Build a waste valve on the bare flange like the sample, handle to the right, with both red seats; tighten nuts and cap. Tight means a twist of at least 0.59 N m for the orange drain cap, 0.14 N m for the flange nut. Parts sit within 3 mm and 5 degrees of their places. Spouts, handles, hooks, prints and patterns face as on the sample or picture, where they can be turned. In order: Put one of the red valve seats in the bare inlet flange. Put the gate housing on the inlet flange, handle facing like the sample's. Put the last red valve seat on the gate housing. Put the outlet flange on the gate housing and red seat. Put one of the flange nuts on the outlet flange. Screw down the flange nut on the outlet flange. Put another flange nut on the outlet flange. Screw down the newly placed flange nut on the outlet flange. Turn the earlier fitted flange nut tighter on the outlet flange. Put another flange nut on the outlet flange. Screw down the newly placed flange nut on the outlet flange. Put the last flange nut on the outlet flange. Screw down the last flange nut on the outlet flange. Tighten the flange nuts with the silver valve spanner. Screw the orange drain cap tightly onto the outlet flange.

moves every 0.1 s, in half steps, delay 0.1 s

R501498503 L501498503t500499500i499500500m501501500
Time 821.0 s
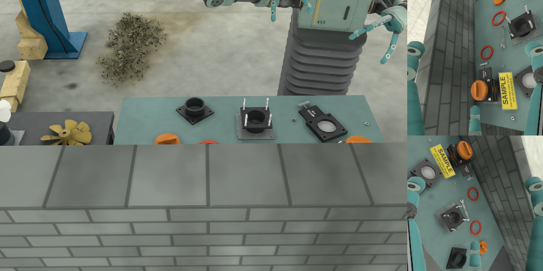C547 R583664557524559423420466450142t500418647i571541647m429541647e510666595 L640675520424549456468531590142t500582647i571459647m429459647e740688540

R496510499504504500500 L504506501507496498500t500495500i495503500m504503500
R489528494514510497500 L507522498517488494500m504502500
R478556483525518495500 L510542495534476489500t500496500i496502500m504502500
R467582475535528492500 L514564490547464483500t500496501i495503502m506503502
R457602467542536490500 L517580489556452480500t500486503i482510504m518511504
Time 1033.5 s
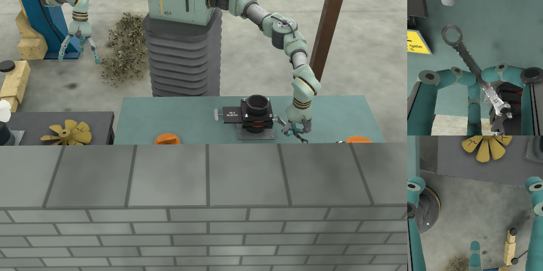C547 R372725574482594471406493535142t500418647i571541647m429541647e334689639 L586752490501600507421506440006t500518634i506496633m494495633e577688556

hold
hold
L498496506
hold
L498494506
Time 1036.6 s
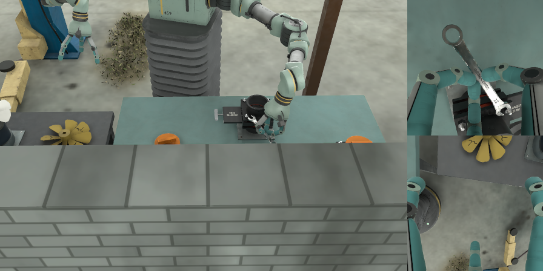C547 R372725574482594471406493535142t500418647i571541647m429541647e334689639 L559751487472595488416470456006t500519634i506496633m494495633e587692564

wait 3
L499476504502496501500
L496460505504486501500
L487456506512466502500
L479468509520446503500
L472480511526430503500
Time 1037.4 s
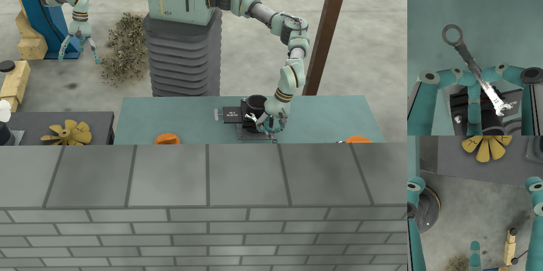C547 R372725574482594471406493535142t500418647i571541647m429541647e334689639 L558747487473595488420470449006t500519634i506496633m494495633e587690564

L472486511527424502500
L472486513527420502500
L472486511527420502500
L470486512527420502500
L471486510525420501500
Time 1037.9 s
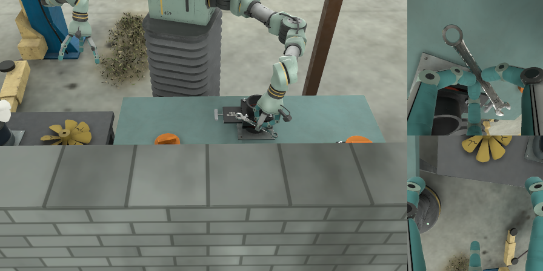C547 R372725574483594471406493535142t500418647i571541647m429541647e334689639 L553744489476597493459483410006t500519634i506496633m494495633e585688562

L470486512526418499500
L472486513524418498500
L472486513525418496500
L472486511525418496500
L472486511523418496500
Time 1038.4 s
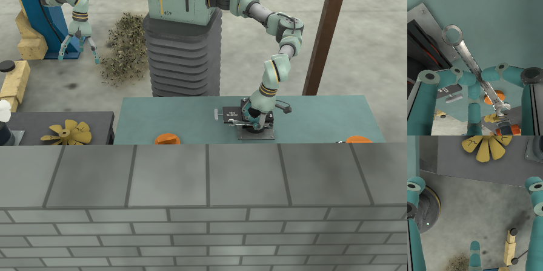C547 R371725574483594471406493535142t500418647i571541647m429541647e334689639 L547742491479598498517501401006t500519634i506496633m494495633e582688559

L471486510523418496500
L472486513521420495500
L472486513522418493500
L472488511522418493500
L471490510522418491500
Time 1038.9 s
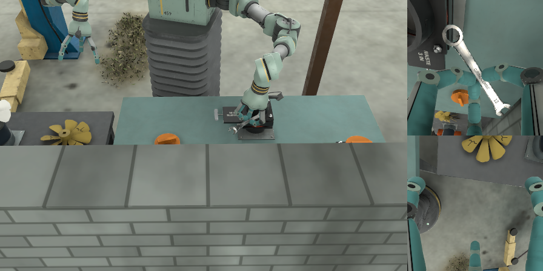C547 R371725574483594471406493535142t500418647i571541647m429541647e334689639 L541739492483598502570514430006t500519634i506496633m494495633e578687557

L472494511521418491500
L470500512519418490500
L472504511517418489500
L472506513517418489500
L472506511518418487500
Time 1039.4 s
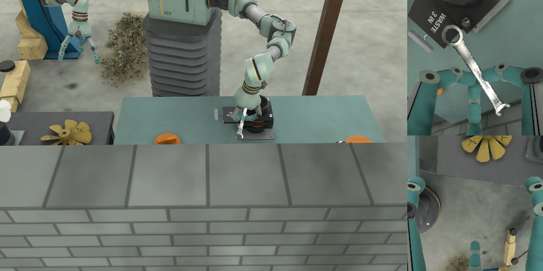C547 R371725574483594471406493535142t500418647i571541647m429541647e334689639 L535739494486599508598515484006t500519634i506496633m494495632e573687554

L472504513518418487500
L472504511518418487500
L472506511516418485500
L472506511514418484500
L472506511514418484500
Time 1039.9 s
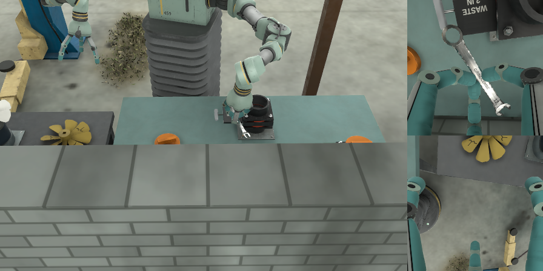C547 R371725574483594471406493535142t500418647i571541647m429541647e334689639 L529741496489599513590504544006t500519634i506496633m494495632e569689551

L472504511514418484500
L472506511513418481500
L472506513513418481500
L472506513512418479500
L472504513512418479500
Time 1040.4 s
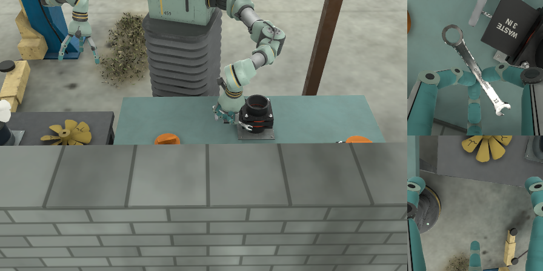C547 R371725574483594471406493535142t500418647i571541647m429541647e334689639 L523743498492598518549488586006t500519634i506496633m494495633e563692549

L474506512512420479500
L475512510510424480500e461538490
L477522511510430480500e454562491
L484536509506450485500e459572495
L491546507503472493500e470562500
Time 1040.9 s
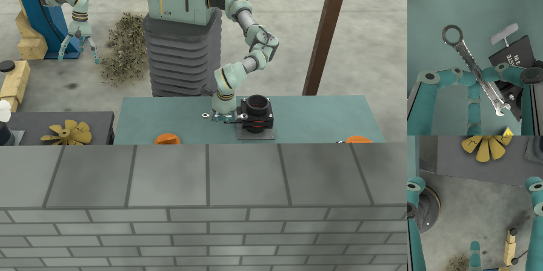C547 R371725574483594471406493535142t500418647i571541647m429541647e334689639 L517745500496597522492477597006t500519634i506496633m494495632e557698547

L499536504e482542502
Le487520500
L501504503500500500500
hold
hold
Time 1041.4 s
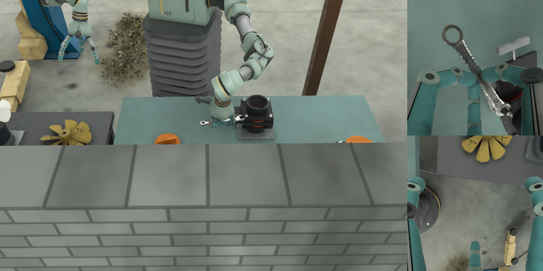C547 R371725574483594471406493535142t500418647i571541647m429541647e334689639 L516752500496597523480476595006t500519634i506496633m494495633e554706547

hold
L504498501500498500500
L507498498502494501500
L510500495504490501500
L513500494506488502500
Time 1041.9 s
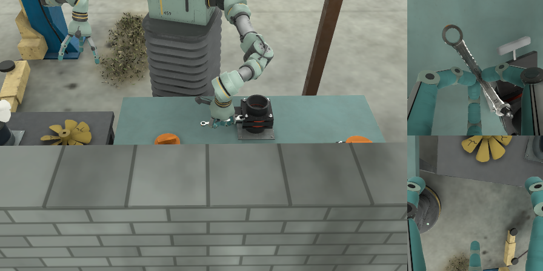C547 R371725574483594471406493535142t500418647i571541647m429541647e334689639 L517752500495597524478475594006t500519634i506496633m494495633e554706547

L514500497506488502500
L516500497506488500500
L515500501
L515498506
L514498509500498500500
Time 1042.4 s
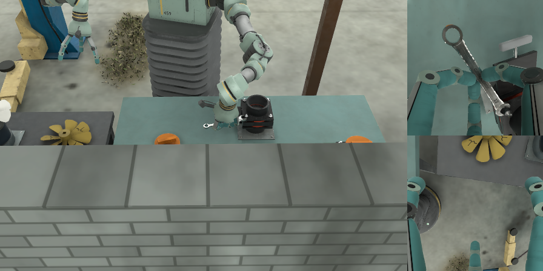C547 R371725574483594471406493535142t500418647i571541647m429541647e334689639 L519753499493596528471471591006t500519634i506496633m494495632e553706547

L514498509
L499498502500500500500
L496496500
hold
hold
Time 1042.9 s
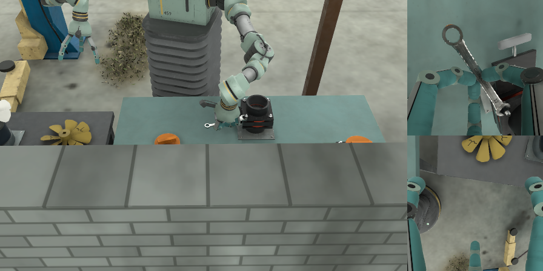C547 R371725574483594471406493535142t500418647i571541647m429541647e334689639 L520753499493596528471471591006t500519634i506496633m494495632e554706547

hold
hold
hold
L500500511502508501500
L498500516504516501500
L498500516
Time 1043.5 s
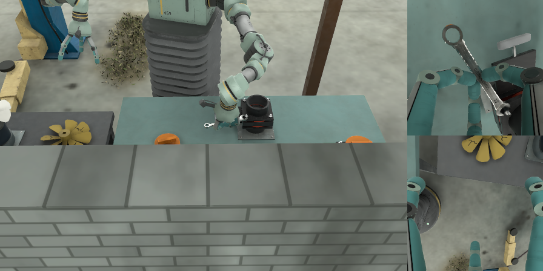C547 R371725574483594471406493535142t500418647i571541647m429541647e334689639 L520753500493596528473471592006t500519634i506496633m494495632e554706547

L501498509
L505498498500492500500
L510496489500482500500
L514496484500474500500
L514496484500474500500
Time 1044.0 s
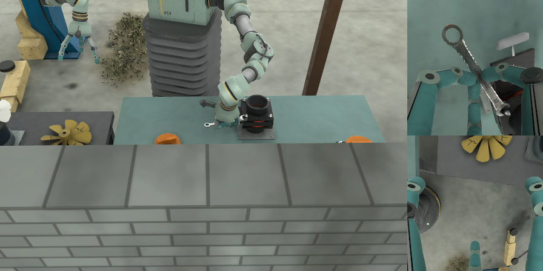C547 R371725574483594471406493535142t500418647i571541647m429541647e334689639 L520753500492595529471470591006t500519634i506496633m494495632e554706547

L510498489500480500500
L505498498500492500500
L500498511500508500500
L496496518498518499500
L496496518
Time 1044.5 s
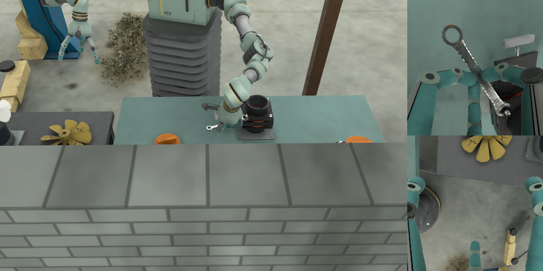C547 R371725574483594471406493535142t500418647i571541647m429541647e334689639 L521753498490595529465470589006t500519634i506496633m494495632e553706547

L497496509500508500500
hold
hold
hold
L500498504
L500498511502508501500
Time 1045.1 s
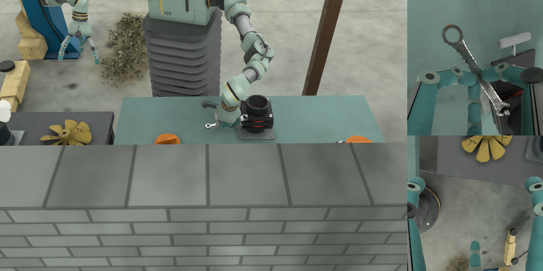C547 R371725574483594471406493535142t500418647i571541647m429541647e334689639 L521753500492595529469470590006t500519634i506496633m494495632e554706547

L497498518506518500500
L497496520506520500500
hold
L502496505502500501500
L508496495500486500500
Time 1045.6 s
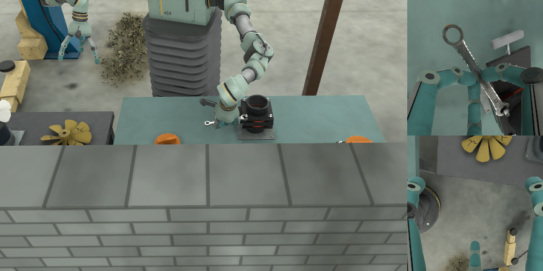C547 R371725574483594471406493535142t500418647i571541647m429541647e334689639 L520753502494594533478467592006t500519634i506496633m494495632e554705547

L513498488500476500500
L514498484500472500500
L511498487500478500500
L509498493500486500500
L503496503500500500500
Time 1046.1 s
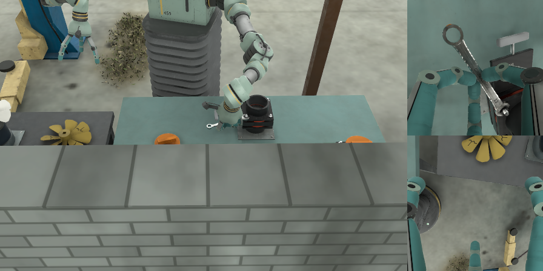C547 R371725574483594471406493535142t500418647i571541647m429541647e334689639 L522753499490594532465467588006t500519634i506496633m494495632e553705547

L499496515500514500500
L496496518500518500500
hold
hold
L500498504
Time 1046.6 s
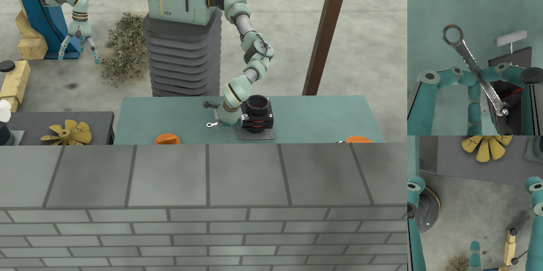C547 R371725574483594471406493535142t500418647i571541647m429541647e334689639 L522753501492594532470467589006t500519634i506496633m494495632e554705547

hold
hold
L500496504500502500500
L499496508500508500500
L497496514500512500500
L496496516500516500500
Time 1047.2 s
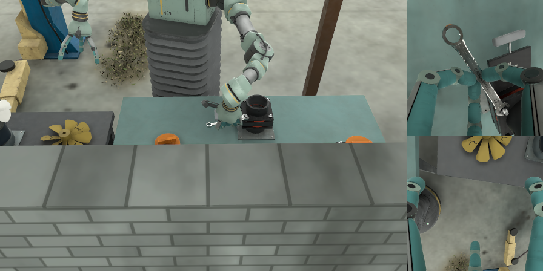C547 R371725574483594471406493535142t500418647i571541647m429541647e334689639 L522753501493594533473466590006t500519634i506496633m494495632e554705547

L496498518500518500500e499490497
L496498518500520500500e502488501
L497496518500518500500e503488499
L498496516499518502500e503490499
L498496516500518500500
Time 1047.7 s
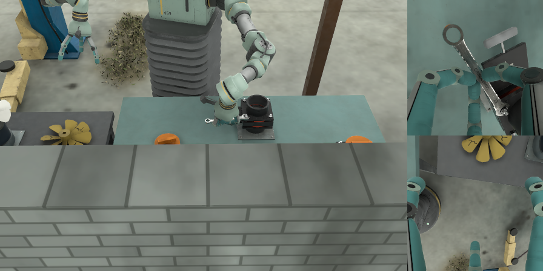C547 R371725574483594471406493535142t500418647i571541647m429541647e334689639 L521753504497594533485467593006t500519634i506496633m494495632e556704547

L498496516500518500500
L497498518500518500500
L497498518500520500500e499488497
L497498518500520500500
L500496517500518500500
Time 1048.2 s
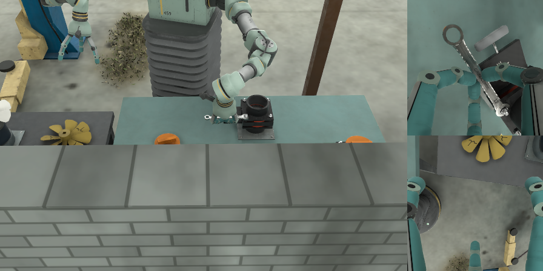C547 R371725574483594471406493535142t500418647i571541647m429541647e334689639 L520753507502594533498467594006t500519634i506496633m494495632e557702547

L499496519502518501500
L500496517500518500500
L500496517500520500500
L500498517500518500500
L502498518500518500500
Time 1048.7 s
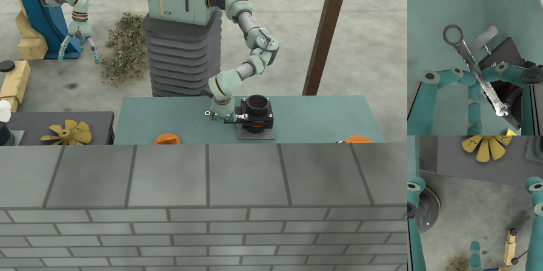C547 R371725574483594471406493535142t500418647i571541647m429541647e334689639 L520753510506594533511467594006t500519634i506496633m494495632e559701548

L502498518500518500500
L502496518500520500500
L502496518500520500500
L502496518500518500500
L504498518500518500500
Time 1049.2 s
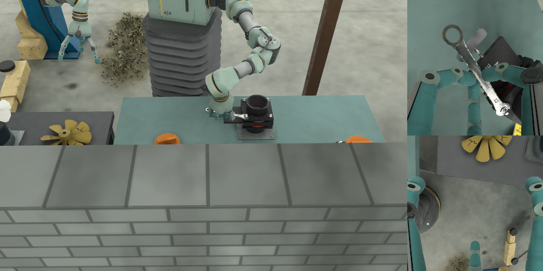C547 R371725574483594471406493535142t500418647i571541647m429541647e334689639 L520753513511594532524467591006t500519634i506496633m494495632e560700548

L504498518500518500500
L504498518500520500500e503486499
L504496518502518501500
L505496517500518500500
L505496517500518500500
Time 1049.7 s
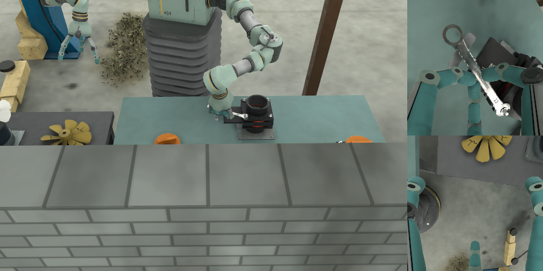C547 R371725574483594471406493535142t500418647i571541647m429541647e334689639 L521753517515594530536466587006t500519634i506496633m494495632e562698549

L506498517500518500500
L506496517500518500500
L506496517500518500500
L506496517500520500500
L506498517500520500500
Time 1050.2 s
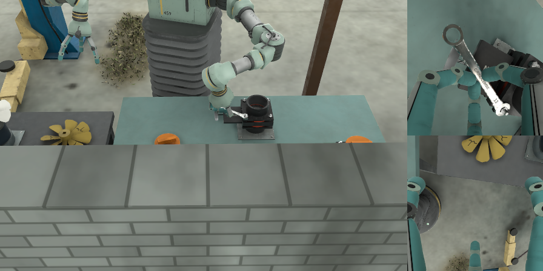C547 R371725574483594471406493535142t500418647i571541647m429541647e334689639 L522753519519594528548467581006t500519634i506496633m494495632e565697550

L506498517500518500500
L507498515500518500500
L509496516500518500500
L509496516500520500500
L509496516500518500500
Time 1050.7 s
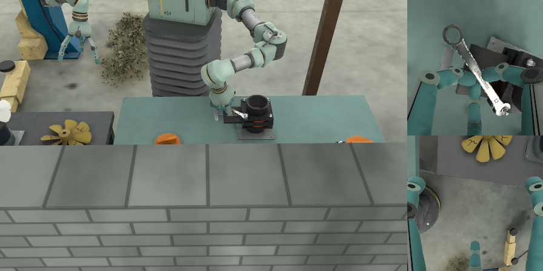C547 R371725574483594471406493535142t500418647i571541647m429541647e334689639 L524753522523594525559467574006t500519634i506496633m494495632e567696551

L509498516500518500500
L509498516500518500500
L511498517500518500500
L511496517500518500500
L512496515500518500500
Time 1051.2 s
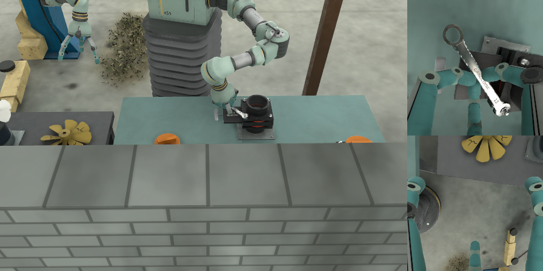C547 R371725574483594471406493535142t500418647i571541647m429541647e334689639 L526753525526594521568467565006t500518634i506496633m494495632e569695552

L510496514500520500500
L512496515500520500500
L512498515500518500500
L512498513500516500500
hold
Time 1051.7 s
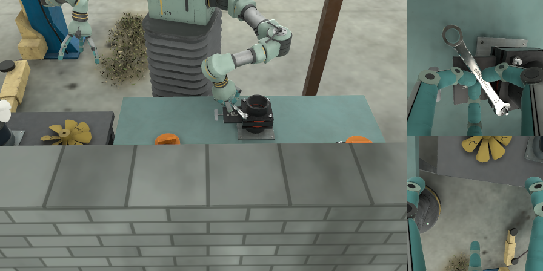C547 R371725574483594471406493535142t500418647i571541647m429541647e334689639 L528753527528594518577467555006t500518634i506496633m494495632e572694553

hold
hold
L504496506495504507500
L507496509489506517500
L511494510482506532500
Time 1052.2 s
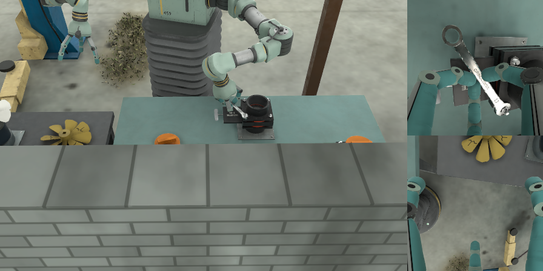C547 R371725574483594471406493535142t500418647i571541647m429541647e334689639 L528753527527595515580469552006t500518634i506496633m494495632e573694554

L513494511476504540500
L513494511472502547500
L511492510472502547500
L508492507479500535500
hold
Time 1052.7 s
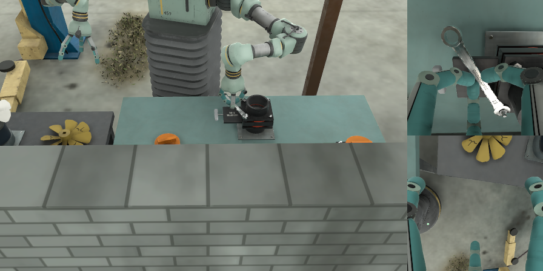C547 R371725574483594471406493535142t500418647i571541647m429541647e334689639 L530753528499600497586502551007t500517632i505494634m494493633e588700566

hold
hold
hold
hold
L497498501499494502500
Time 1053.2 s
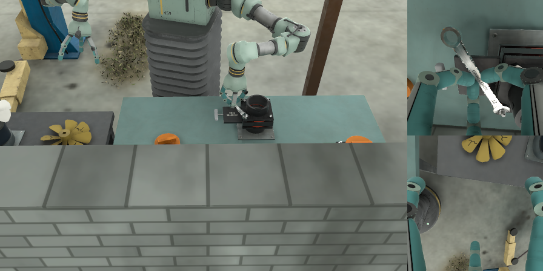C547 R371725574483594471406493535142t500418647i571541647m429541647e334689639 L530752528494600494585508551007t500517632i505494634m494493634e592701570

L494498498499488502500
L491498501
L492496504
L490496511
L486496516
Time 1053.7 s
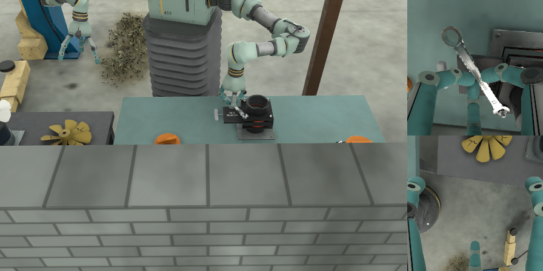C547 R371725574483594471406493535142t500418647i571541647m429541647e334689639 L528752528494600494583509556007t500517632i506494634m494493634e592701569

L482494521
L482492521
L486492514
hold
hold
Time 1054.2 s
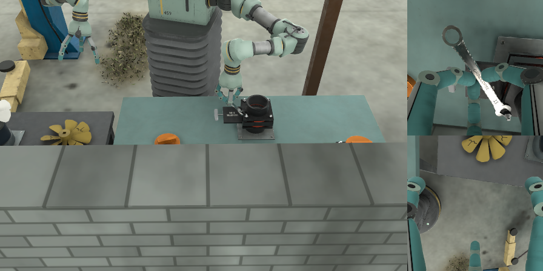C547 R371725574483594471406493535142t500418647i571541647m429541647e334689639 L525752531494600494583509556007t500518633i506495633m494494633e591702568

hold
hold
hold
L496498499508496490500
L489498496517492478500
L481498489527488463500
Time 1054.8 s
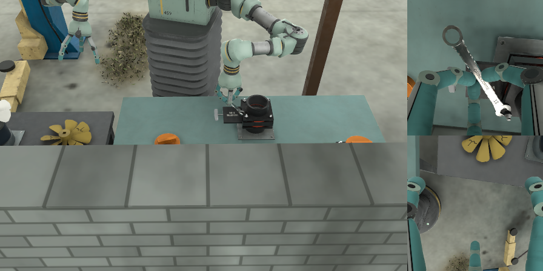C547 R372725574482594471406493535142t500418647i571541647m429541647e334689639 L525752531496600496582505557007t500518633i506495633m494494633e590702567

L472498483533482452500
L466496470530464460500
L462496458521446473500
L464496446509432486500
L469496439502428494500
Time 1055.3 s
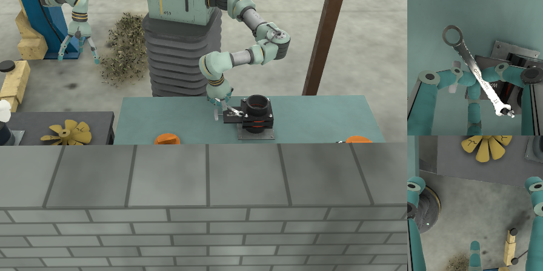C547 R371725574483594471406493535142t500418647i571541647m429541647e334689639 L519752525519596519564473572007t500518633i506495633m494495633e570697552

L476496433501424498500
L483498432500424500500
L490498430500426500500
L497498435498430499500
L501496445497442501500
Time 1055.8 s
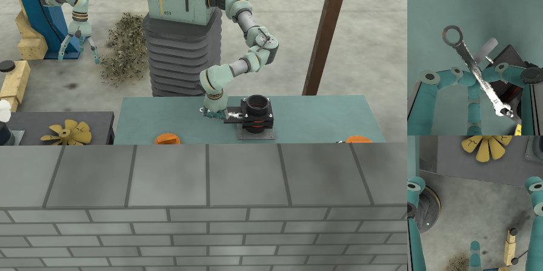C547 R371725574483594471406493535142t500418647i571541647m429541647e334689639 L514752511507596528516471594007t500518633i506495633m494495633e558699547

L505496459497456501500
L505496476
L503496491498488499500
hold
hold
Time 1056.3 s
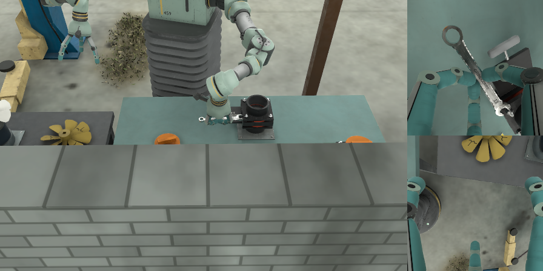C547 R371725574483594471406493535142t500418647i571541647m429541647e334689639 L515752504500596528492472596007t500518633i506495633m494495633e554700546

hold
L501498503
L504500506497502501500
L507502509493502502500
L513502511491502501500e517536513
L515500510491500501500e515536512
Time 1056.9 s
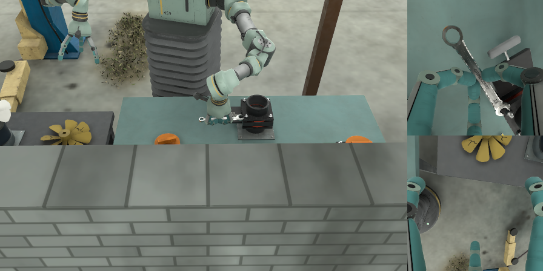C547 R371725574483594471406493535142t500418647i571541647m429541647e334689639 L515752504500597526493475596007t500518633i506495633m494495633e555701547

L516500508493500502500
L514498507
L515498506
L515498506
L514498507
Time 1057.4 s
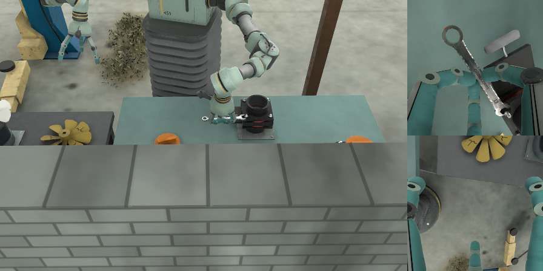C547 R371725574483594471406493535142t500418647i571541647m429541647e334689639 L518753505499598522493478597007t500518634i506495633m494495633e559706549

L514498507
L512498507
hold
L505498504
hold
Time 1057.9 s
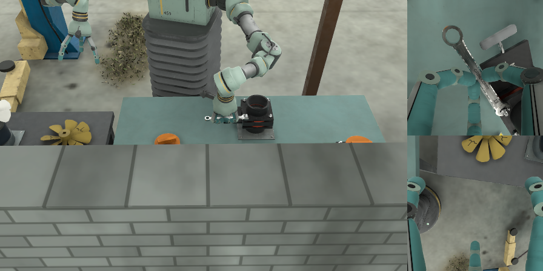C547 R371725574483594471406493535142t500418647i571541647m429541647e334689639 L520753506499598522493478597007t500518634i506495633m494495633e562707550

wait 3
L500496506500506500500
L500498513500512500500
L498496516500518500500e503488499
L500498517500518500500e504488500
L500496517500518500500
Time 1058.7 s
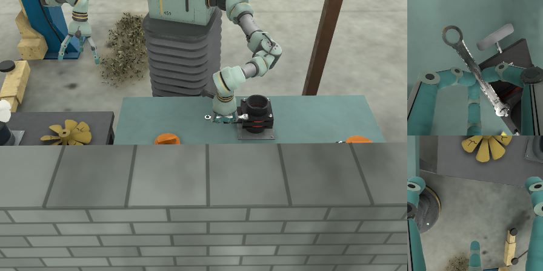C547 R371725574483594471406493535142t500418647i571541647m429541647e334689639 L520753507501598522498478598007t500518633i506495633m494495633e562706550

L501496520500518500500
L501496522500520500500
L501496522500520500500
L501498520500520500500
L501498520500520500500
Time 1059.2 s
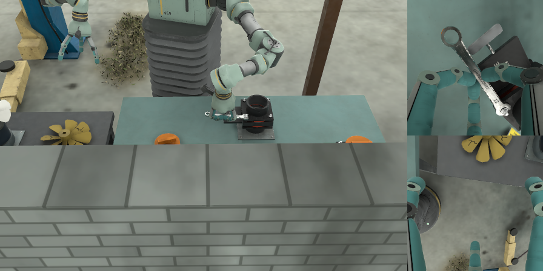C547 R371725574483594471406493535142t500418647i571541647m429541647e334689639 L520753510504598521512478597007t500518633i505495633m494494633e564704551

L503498520500520500500
L503496520500520500500
L503496520502518501500
L503498520502518501500
L505498521500518500500
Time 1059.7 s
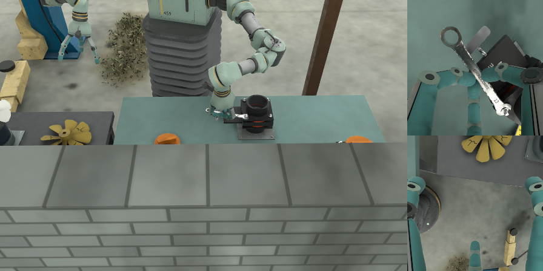C547 R371725574483594471406493535142t500418647i571541647m429541647e334689639 L520753513507598520525479594007t500518633i505495633m494494633e566704551

L505498521500520500500
L506496519500520500500
L506496519500520500500
L506496519500520500500
L508498520500518500500
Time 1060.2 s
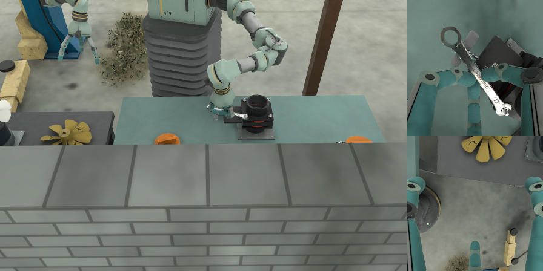C547 R371725574483594471406493535142t500418647i571541647m429541647e334689639 L521753516509598519538479590007t500518633i505495633m494494633e568703552

L508498520500518500500
L508498520500518500500
L508498520503520499500
L501496503500498500500
hold
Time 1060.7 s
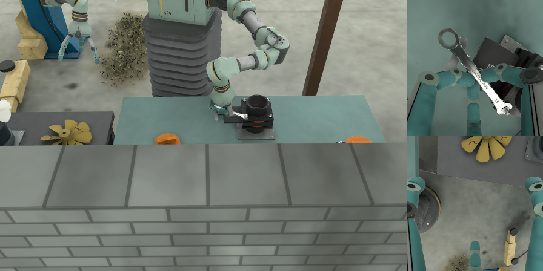C547 R371725574483594471406493535142t500418647i571541647m429541647e334689639 L522753518512598517550479584007t500517633i505493633m494493633e570702553

hold
L501498503
hold
hold
L500498496500490500500
